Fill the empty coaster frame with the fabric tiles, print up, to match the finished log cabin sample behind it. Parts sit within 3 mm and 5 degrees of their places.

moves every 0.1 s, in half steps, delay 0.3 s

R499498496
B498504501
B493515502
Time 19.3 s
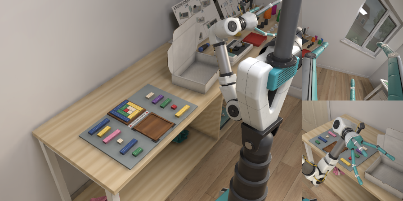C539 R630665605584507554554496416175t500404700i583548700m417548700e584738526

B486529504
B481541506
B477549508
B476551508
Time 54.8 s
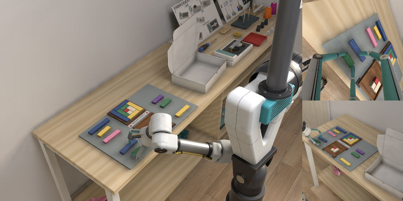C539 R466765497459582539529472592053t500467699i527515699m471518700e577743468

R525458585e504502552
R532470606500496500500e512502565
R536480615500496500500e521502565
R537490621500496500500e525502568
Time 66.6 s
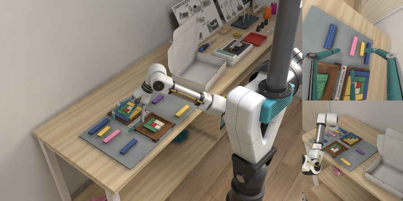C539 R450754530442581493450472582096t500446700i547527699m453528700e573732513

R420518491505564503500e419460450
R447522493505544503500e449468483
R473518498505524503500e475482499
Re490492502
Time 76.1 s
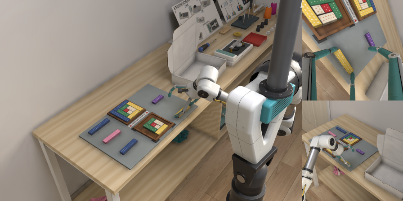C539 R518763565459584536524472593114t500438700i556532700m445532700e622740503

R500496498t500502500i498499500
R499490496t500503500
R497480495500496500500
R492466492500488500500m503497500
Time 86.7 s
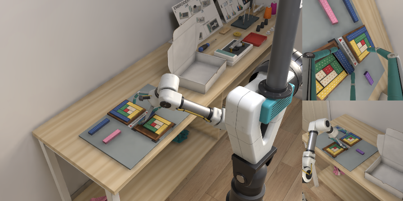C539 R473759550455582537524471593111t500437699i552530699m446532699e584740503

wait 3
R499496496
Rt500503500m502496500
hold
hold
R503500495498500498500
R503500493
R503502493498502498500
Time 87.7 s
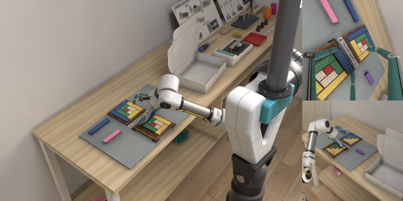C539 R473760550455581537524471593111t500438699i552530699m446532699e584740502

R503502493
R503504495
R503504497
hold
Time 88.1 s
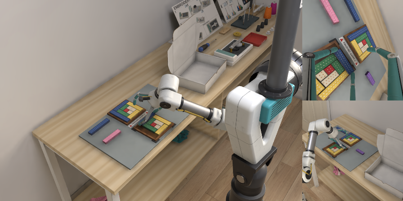C539 R474760550456582536524472593111t500438699i552530699m446532699e584740502

R502502498
R500500498
hold
R500498498
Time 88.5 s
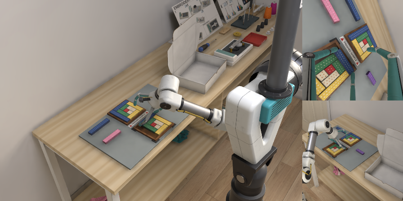C539 R474761550456582536524472593111t500438699i552530699m446532699e585740502

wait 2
Rt500501500m502498500
R500496498t500501500m501500500
R500492498t500499500i501501500m499500500
R500488498t500498500i502501500m498501500
R500484498t500497500i503502500m497501500
R499478496t500497500i503502500
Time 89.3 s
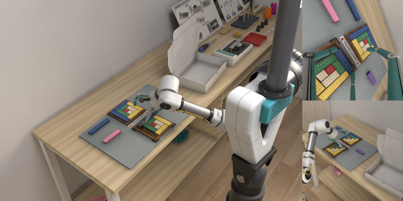C539 R474761550456582536524472593112t500437699i552530699m446533699e584740502

R488472494t500493500i508504500m493503500
R470468494t500488500i512507500m489505500e468488513
R441470491500500502500t500485500i515508500m486507500
R413474487502500502500t500489500i511506500
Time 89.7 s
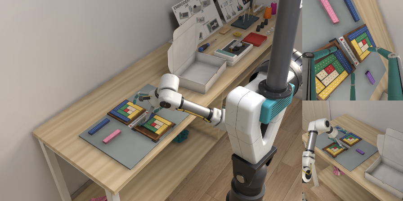C539 R474758550456582536524472593119t500434699i555532700m443534699e583740502

R392478483503498503500
R379482482
R375488483503500503500e407454498
R375492483503500503500e409450498
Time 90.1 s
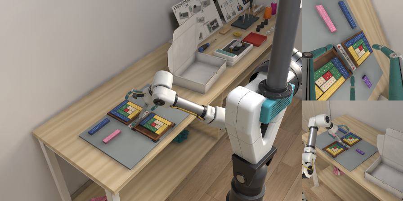C539 R463754548456582537525472593153t500417699i572541700m428541699e571736503

R375498481505498503500e413448495
R377504482503498505500e413444489
R381510481e417440486
R392514483503500505500e423440484
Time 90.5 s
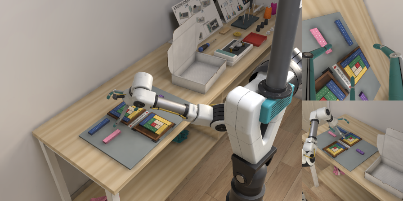C539 R441752546455581538525471592154t500417699i572542700m428542699e553727502

R415518486e440450489
R443522490e463464498
R472516496e483480506
hold
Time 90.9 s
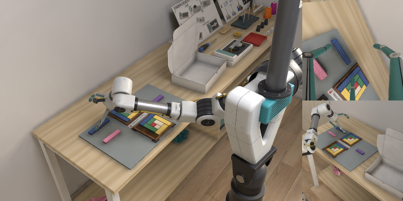C539 R420754544453579539525469592154t500417699i572542700m428542699e539716500

hold
hold
R500506498
R500514500
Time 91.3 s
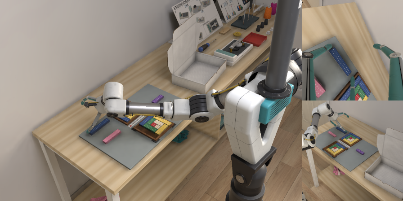C539 R414757543453579540525469592154t500417699i572542700m428542699e537714500

R500518500
R500518498
R500514498
hold
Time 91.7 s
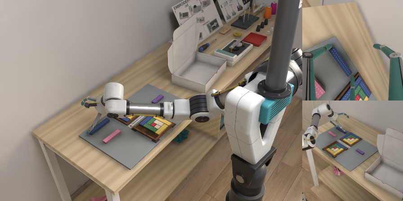C539 R414758543453579540525469592154t500417699i572542700m428542699e537714500

R502502498
hold
hold
R500498498
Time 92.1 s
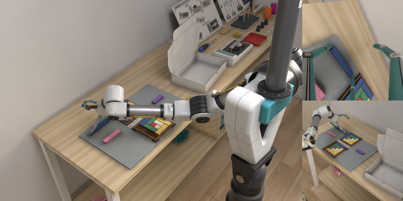C539 R414761544453579540525469592154t500417699i572542700m428542699e538714500

hold
Rt500504500i498499500m503499500
Rt500506500i493496500m505497500
Rt500506500i496498500
Rt500505500i496498500m505497500
Rt500503501m503498501
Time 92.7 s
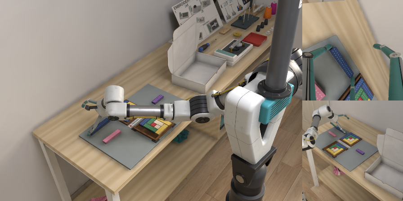C539 R414762543452579540525469592150t500419699i571541700m429541699e538714500

Ri498499500m503498501
hold
R502492498
R503486497500498500500
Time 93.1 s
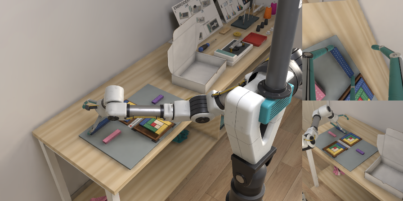C539 R414762543452579540525469592141t500423700i566538700m433540700e538714500

R513472495500490500500
R529462492500478500500
R556458483500456500500
R583462475500436500500e603554567
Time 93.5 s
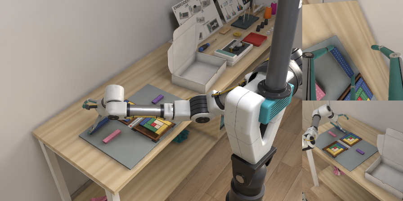C539 R414760543452579539524469592141t500423700i565538700m433540700e539715500

R604470471500418500500e626550587
R617476466500408500500e632534597
R623484462500404500500
R626490460500402500500
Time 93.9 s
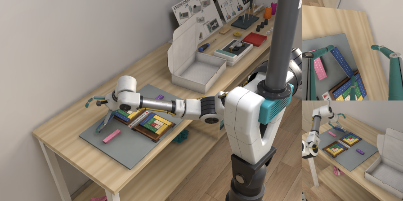C539 R426753538441578521492469595141t500423700i565538700m433540700e555724510

R626496460500402498500
R626500460498402498500
R620504461498406498500m502496500
R611508465498414498500
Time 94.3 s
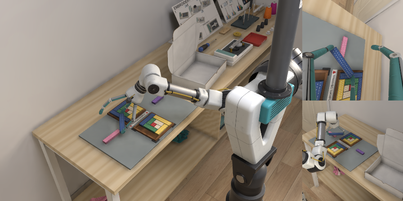C539 R445752531438578490447468578141t500423700i565538700m433540700e572726522

R586512473498432498500
R560516483498452498500
R533520491498474498500
R513522495
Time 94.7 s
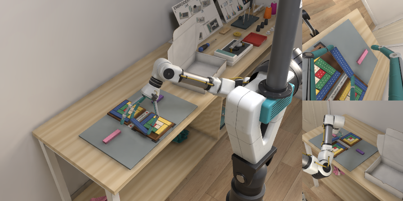C539 R467753522453579460414468539141t500423700i565538700m432539699e587722535

R503518497500496498500
R500514498
hold
hold
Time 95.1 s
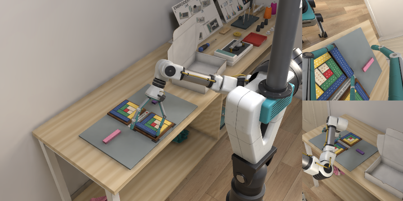C539 R473757520460578452408469525141t500423700i565538700m432539699e590720537

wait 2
R502498498
R504500501
hold
R504502501
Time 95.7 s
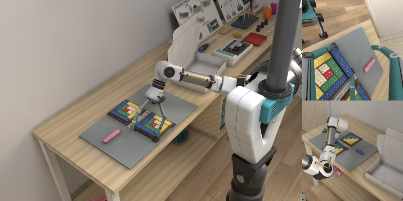C539 R473758520461578452408469525141t500423700i565538700m432539699e590720537

R502502500
R502504500m503498501
R500504498
hold
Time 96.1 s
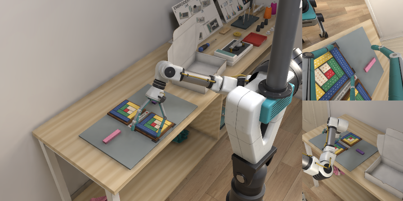C539 R474759521461578452408469525141t500423700i565538700m432539699e590720537

hold
hold
hold
Rt500501500m501499500
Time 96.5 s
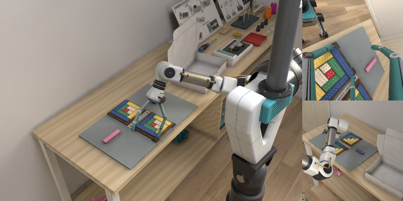C539 R474760521461578452408469525141t500423700i565538700m433540699e591721537

R502494498t500499500i501500500m499500500
R502490498t500498500i501501500m499501500
R502484498t500498500i502501500m498501500
R500476498t500497500i503502500m498501500
R500462498t500492500i508505500m493504500
R502446502t500487500i513507500m489506500
R505424505t500487500i513507500m488506500
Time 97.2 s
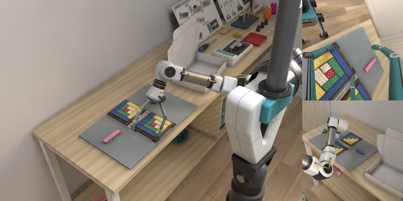C539 R474758521461578452408469525146t500420700i567539700m431541699e591720538

R508404508t500492500
R511394512i503502500
R515394513t500499500
R516408515
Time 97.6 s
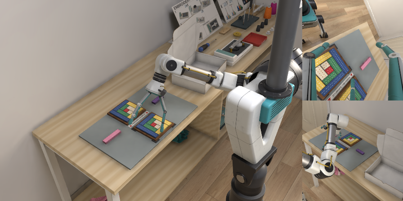C539 R475748522461578452408469525175t500406700i582547700m418548699e590718540

R513426513
R508452506
R504478501
hold
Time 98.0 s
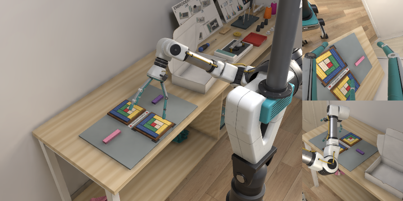C539 R477729525461578452408469525175t500404700i584548700m417548699e588710546

hold
hold
hold
hold
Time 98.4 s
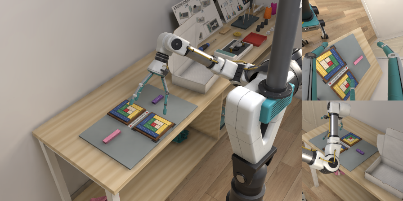C539 R478727525461578452408469525175t500404700i584548700m417548699e588709547

hold
hold
hold
hold
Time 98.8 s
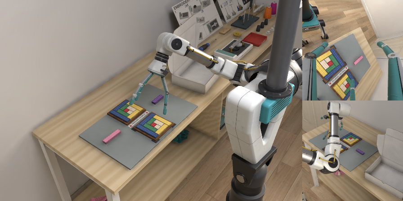C539 R478727525461578452408469525175t500404700i584548700m417548699e588709547

hold
hold
hold
hold
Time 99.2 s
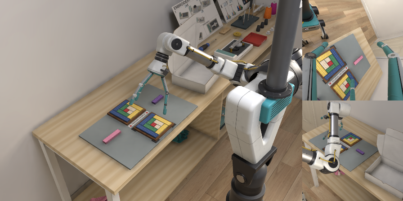C539 R478727525461578452408469525175t500404700i584548700m417548699e588709547

done
